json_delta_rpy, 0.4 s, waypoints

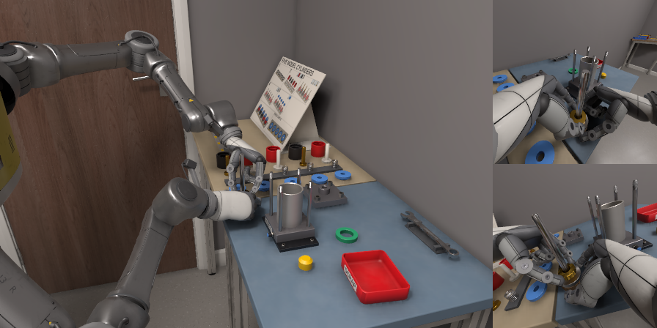R 619 50 16, 31 75 -58, 93 -38 0, 27, tips 13 19 134, 18 77 135, 7 48 68, -11 47 60. L 623 58 49, -30 -53 -79, -87 49 1, 17, tips 14 -25 134, 17 -70 135, 7 -47 73, -11 -44 64. Base. Camera 444 -741 500, 21 89 -42, 97 -24 -2

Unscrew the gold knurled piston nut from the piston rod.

{"right": {"position": {"x": 0.3, "y": 0.5, "z": -1.7}, "rotation": {"roll": -0.3, "pitch": -0.1, "yaw": -0.1}, "grip": 0.12, "thumb": {"thumb_x": 4.0, "thumb_y": 26.0, "thumb_z": -6.0}, "index": {"index_x": 1.5, "index_y": -24.8, "index_z": -7.2}, "middle": {"middle_x": 0.0, "middle_y": -0.2, "middle_z": -0.1}, "ring": {"ring_x": 0.0, "ring_y": -0.7, "ring_z": 0.3}}, "left": {"position": {"x": -1.3, "y": 0.8, "z": -0.3}, "rotation": {"roll": -0.6, "pitch": -0.1, "yaw": 10.4}, "grip": 0.02, "thumb": {"thumb_x": 1.1, "thumb_y": -12.4, "thumb_z": -3.0}, "index": {"index_x": 1.8, "index_y": 11.9, "index_z": -3.7}, "middle": {"middle_x": 0.1, "middle_y": -0.5, "middle_z": -5.0}, "ring": {"ring_x": 0.0, "ring_y": -1.5, "ring_z": -3.9}}}
